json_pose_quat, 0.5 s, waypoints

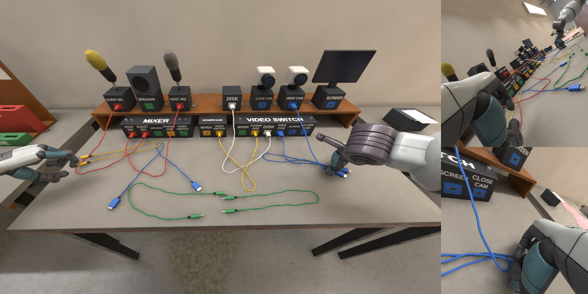R 597 -439 3, -2 -1 -100, 66 -75 -1, 1, tips 24 43 134, 27 74 135, 9 54 93. L 551 510 66, 31 -39 -87, -54 68 -50, 9, tips 24 -37 133, 26 -79 136, 8 -54 93. Base. Head 0 45. Camera 248 0 479, 71 0 -71, 0 -100 0
{"right": {"position": [0.597, -0.439, 0.003], "rotation": [0.001, -0.936, -0.351, 0.011], "gripper": 0.001, "thumb": [0.024, 0.043, 0.134], "index": [0.027, 0.074, 0.135], "middle": [0.009, 0.054, 0.093]}, "left": {"position": [0.551, 0.510, 0.066], "rotation": [0.087, -0.318, 0.912, -0.244], "gripper": 0.009, "thumb": [0.024, -0.037, 0.133], "index": [0.026, -0.079, 0.136], "middle": [0.008, -0.054, 0.093]}, "base": [0.000, 0.000, 0.000], "head": [0.000, 0.785]}

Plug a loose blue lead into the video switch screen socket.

{"right": {"position": [0.592, -0.444, -0.002], "rotation": [0.000, -0.937, -0.350, 0.009], "thumb": [0.024, 0.043, 0.133], "index": [0.027, 0.074, 0.136]}, "left": {"position": [0.551, 0.509, 0.068], "rotation": [0.088, -0.318, 0.913, -0.242], "thumb": [0.024, -0.037, 0.134], "middle": [0.008, -0.054, 0.092]}}
